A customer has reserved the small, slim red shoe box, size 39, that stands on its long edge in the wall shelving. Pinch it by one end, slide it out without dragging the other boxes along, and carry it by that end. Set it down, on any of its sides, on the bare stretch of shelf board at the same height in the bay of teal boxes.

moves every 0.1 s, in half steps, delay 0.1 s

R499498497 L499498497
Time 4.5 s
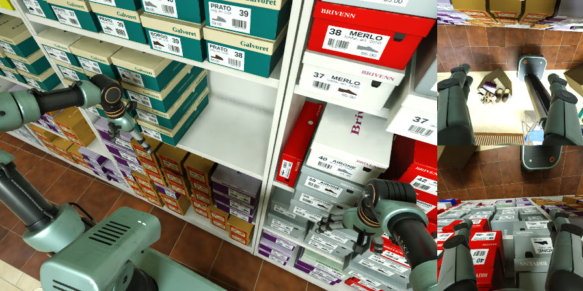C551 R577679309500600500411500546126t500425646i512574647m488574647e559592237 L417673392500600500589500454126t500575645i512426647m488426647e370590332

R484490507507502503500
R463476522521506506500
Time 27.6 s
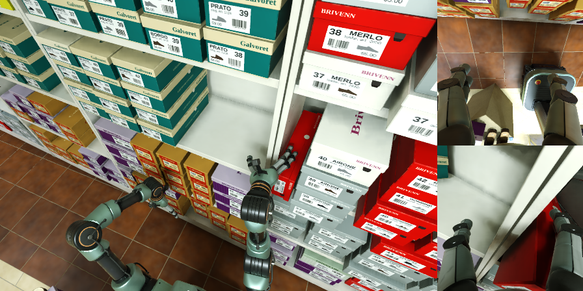C551 R534682380531522593587454482126t500425645i512574647m488580644e523747314 L417807392500600500589500454126t500575645i512426647m488426647e370725332

R496482499m500475508
R498476495m500476507
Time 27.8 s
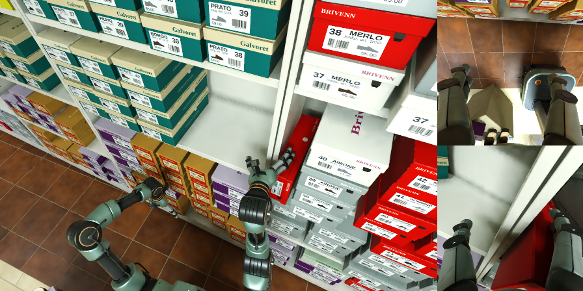C551 R534680380531523592588455481126t500425645i512574647m488574647e522743312 L417808392500600500589500454126t500575645i512426647m488426647e370725332

R494466487501504507500m500482504
R488452476503508508500m500492502
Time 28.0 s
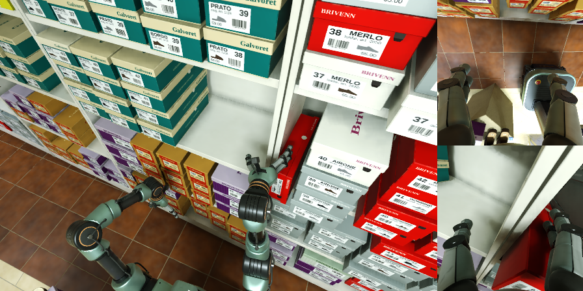C551 R533678379531524592588457481125t500425646i512574647m488560651e521740309 L417808392500600500589500454126t500575645i512426647m488426647e370725332

R486452464507512509500t500502500i500499500m500509497
R491464458512516513500t500509503i500493502m500509497
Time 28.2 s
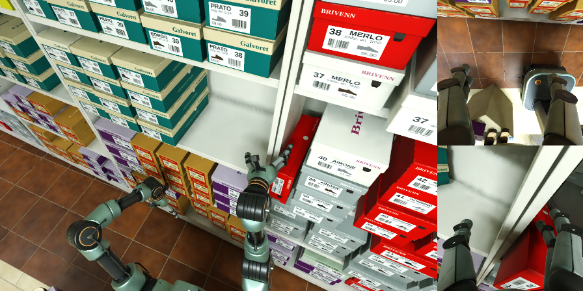C551 R532674378533524591589459479122t500425646i512574647m488554652e520737306 L417808392500600500589500454126t500575645i512426647m488426647e370725331

R499482459514518514500t500503500i500497500m500511495
R506494459514518514500t500503499i500496499m500505496
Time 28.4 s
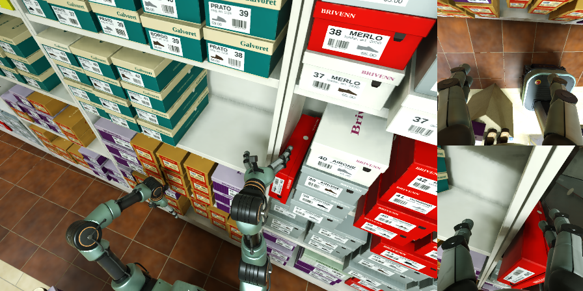C551 R531669373538521590589465471119t500430647i512570648m488562649e518734305 L416807392500600500589500454126t500575645i512426647m488426647e370725332

R506502459516518515500t500509499i500491499m500495498
R506504457516518515500t500510499i500490499m500497499
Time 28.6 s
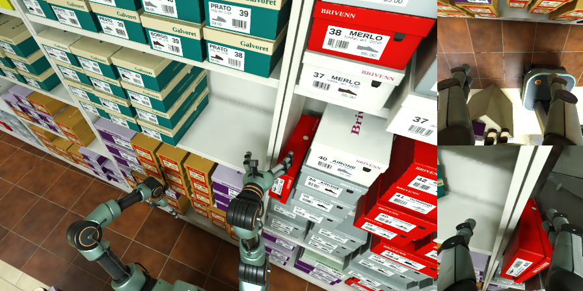C551 R532669368543519588588471463118t500431646i512568647m488565647e517737307 L417808392500600500589500454126t500575645i512426647m488426647e370725332

R508506458516518515500t500510500i500490500m500496500
R510508459516518513500i500496500m500495500
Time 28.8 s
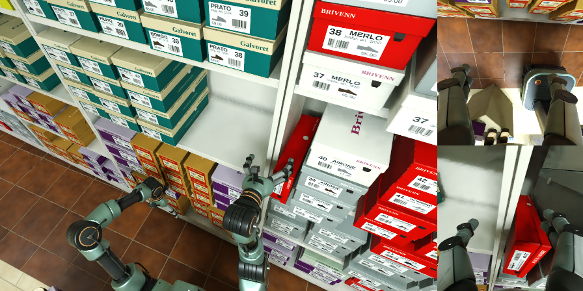C551 R532670364548516587587478456104t500439646i512560647m488561647e517739309 L417808392500600500589500454126t500575645i512426647m488426647e370725332

R513514458516518513500t500499500i500497500
R514520458516516515500t500499500
